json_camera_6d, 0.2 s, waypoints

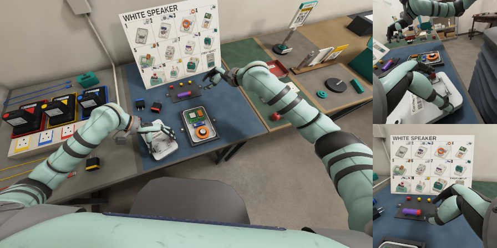R 79 -169 585, -69 38 62, -8 -88 46, 19, tips 13 17 104, 13 62 106, 5 36 62. L -89 76 526, 33 80 50, -83 50 -25, 81, tips 13 11 103, 18 -89 104, 3 -89 105. Base. Head 4 54. Camera 540, -1 -47 -88
{"right": {"position": [0.079, -0.169, 0.585], "rotation": [-0.722, -0.270, -0.637, -0.079, -0.883, 0.464], "gripper": 0.019, "thumb": [0.013, 0.017, 0.104], "index": [0.013, 0.062, 0.106], "middle": [0.005, 0.036, 0.062]}, "left": {"position": [-0.089, 0.076, 0.526], "rotation": [0.455, 0.330, -0.827, -0.827, 0.502, -0.255], "gripper": 0.081, "thumb": [0.013, 0.011, 0.103], "index": [0.018, -0.089, 0.104], "middle": [0.003, -0.089, 0.105]}, "base": [0.000, 0.000, 0.000], "head": [0.071, 0.947]}

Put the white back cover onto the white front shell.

{"right": {"position": [0.079, -0.169, 0.585], "rotation": [-0.722, -0.270, -0.637, -0.079, -0.883, 0.464], "gripper": 0.020, "thumb": [0.013, 0.018, 0.104], "index": [0.012, 0.062, 0.105], "middle": [0.005, 0.036, 0.062]}, "left": {"position": [-0.089, 0.076, 0.526], "rotation": [0.455, 0.331, -0.827, -0.827, 0.502, -0.255], "gripper": 0.070, "thumb": [0.013, 0.001, 0.104], "index": [0.018, -0.079, 0.105], "middle": [0.003, -0.079, 0.105]}, "base": [0.000, 0.000, 0.000], "head": [0.071, 0.946]}
